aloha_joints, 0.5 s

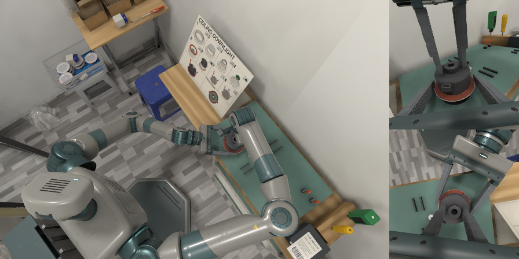R joints 101 32 -95 97 -81 89 -84, 625 -151 105, 0 0 -100, 53 85 0, 46. L joints 41 15 -57 117 16 -56 -150, 621 -147 55, 63 -70 -33, -74 -67 0, 104. Torso joints 644. Base. Camera 312 -281 1141, 20 27 -94, 69 -72 -6
[0.711, 0.259, -1.002, 2.041, 0.277, -0.978, -2.624, 0.82, 1.756, 0.560, -1.666, 1.688, -1.416, 1.556, -1.464, 0.36, 0.644, 0.000, 0.000, 0.000]

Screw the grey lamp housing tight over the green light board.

[0.711, 0.259, -1.001, 2.043, 0.277, -0.978, -2.623, 0.79, 1.729, 0.563, -1.623, 1.692, -1.439, 1.584, -2.488, 0.36, 0.644, 0.000, 0.000, 0.000]
